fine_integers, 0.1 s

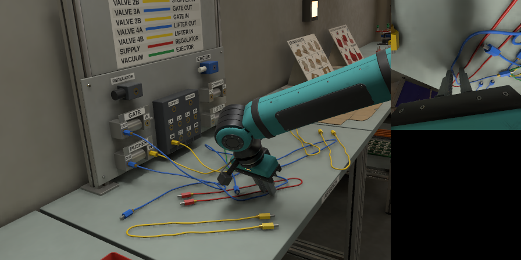R 512 256 20, 19 -47 -87, 92 38 -1, 16. Camera -236 702 472, 90 -31 -31, -35 -93 -7
51191,25630,2041,14887,22281,-4071,1607

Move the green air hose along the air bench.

52373,25208,4517,14611,22425,-3831,1605
